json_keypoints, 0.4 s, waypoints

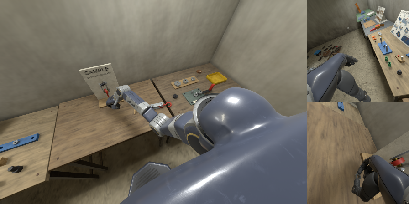R 621 -65 865, 1 0 -100, 75 66 1, 5, tips 18 32 106, 18 60 108, 7 44 68, -10 40 60, -21 39 55. L 341 480 1231, 25 8 -97, -3 -100 -9, 96, tips 15 12 123, 21 -106 124, 4 -106 125, -13 -107 122, -28 -104 102. Base. Head -36 53. Camera 93 -42 1524, 49 -36 -80, -59 -81 0
{"right": {"points": [620.2, -64.7, 985.3, 611.7, -72.9, 865.2, 630.4, -56.5, 865.3], "thumb": [17.6, 32.1, 106.4], "index": [18.4, 60.0, 108.0], "middle": [6.5, 43.9, 68.0], "ring": [-9.6, 40.0, 60.3], "little": [-21.0, 39.3, 54.6]}, "left": {"points": [310.8, 470.2, 1346.6, 339.2, 421.9, 1225.7, 342.2, 537.4, 1235.8], "thumb": [15.0, 12.0, 123.1], "index": [21.1, -105.7, 124.2], "middle": [4.0, -106.2, 125.3], "ring": [-12.5, -106.9, 121.5], "little": [-28.1, -104.4, 102.2]}, "base": [0.0, 0.0, 0.000], "head": [-0.635, 0.920]}

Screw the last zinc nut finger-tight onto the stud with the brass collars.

{"right": {"points": [578.1, -149.9, 992.4, 570.8, -156.5, 872.4, 585.9, -143.4, 872.4], "thumb": [17.6, 34.7, 105.1], "index": [19.1, 55.6, 106.1], "middle": [6.5, 43.9, 65.4], "ring": [-9.7, 41.0, 58.6], "little": [-21.0, 40.7, 52.5]}, "left": {"points": [311.2, 470.4, 1346.3, 339.6, 422.2, 1225.3, 342.6, 537.7, 1235.6]}, "base": [0.2, 0.0, 0.000]}
